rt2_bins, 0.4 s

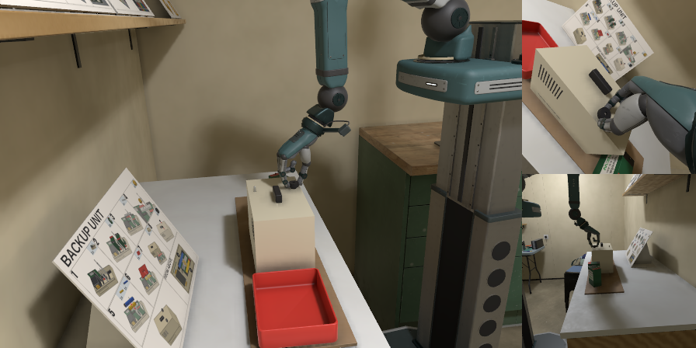R 484 31 185, 0 -3 -100, 100 8 0, 9, tips 13 30 124, 16 64 125, 7 44 69. Camera 785 1007 587, -20 -92 -35, -97 23 -5

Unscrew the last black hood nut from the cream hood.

0 128 128 128 128 128 128 255 126 131 129 131 126 127 128 128 128
